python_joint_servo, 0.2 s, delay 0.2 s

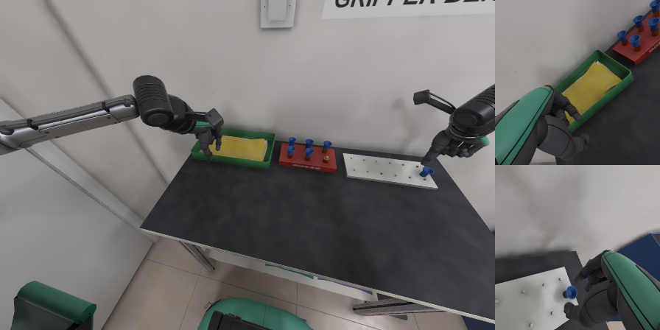R joints 106 57 -102 85 -124 76 -97, 632 -397 83, -1 0 -100, 66 -75 -1, 21, tips 15 22 124, 15 72 125, 7 43 74, -10 40 66, -22 39 60. L joints 101 74 -87 128 63 -68 53, 493 217 129, 0 0 -100, -99 12 0, 12, tips 15 -27 124, 15 -66 126, 6 -43 74, -10 -40 66, -21 -39 60. Torso joints 182. Base. Head 14 35. Camera 173 21 446, 65 20 -73, 24 -97 -5
right.servo_j([1.852, 0.996, -1.776, 1.478, -2.158, 1.323, -1.699])
right.gripper.move(0.021)
right.move_thumb(0.015, 0.022, 0.124)
right.move_index(0.015, 0.072, 0.125)
right.move_middle(0.007, 0.043, 0.074)
right.move_ring(-0.010, 0.040, 0.066)
right.move_little(-0.022, 0.039, 0.060)
left.servo_j([1.762, 1.292, -1.522, 2.242, 1.093, -1.181, 0.919])
left.gripper.move(0.012)
left.move_thumb(0.015, -0.027, 0.124)
left.move_index(0.015, -0.066, 0.126)
left.move_middle(0.006, -0.043, 0.074)
left.move_ring(-0.010, -0.040, 0.066)
left.move_little(-0.021, -0.039, 0.060)
torso.move(0.182)
base.move(0.000, 0.000, 0.000)
head.move(0.248, 0.619)

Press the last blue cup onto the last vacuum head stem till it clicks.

right.servo_j([1.814, 1.029, -1.787, 1.458, -2.178, 1.258, -1.713])
right.gripper.move(0.020)
right.move_thumb(0.014, 0.022, 0.124)
right.move_middle(0.007, 0.043, 0.075)
right.move_ring(-0.010, 0.039, 0.066)
right.move_little(-0.021, 0.039, 0.060)
left.move_thumb(0.015, -0.028, 0.124)
left.move_index(0.015, -0.067, 0.125)
left.move_ring(-0.010, -0.040, 0.065)
